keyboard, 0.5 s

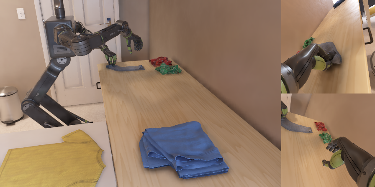R -53 392 1564, 9 98 15, 54 -18 83, 43, tips 15 18 124, 21 76 125, 4 76 125, -12 76 122, -28 78 109. L -261 622 1987, 17 97 -18, -69 25 68, 0, tips 15 -37 125, 21 -51 126, 2 -50 125, -13 -47 121, -27 -49 109. Base. Camera 1423, -1 41 91, 100 2 0

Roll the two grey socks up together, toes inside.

L> d3 r8 s2 i4 e1 j4
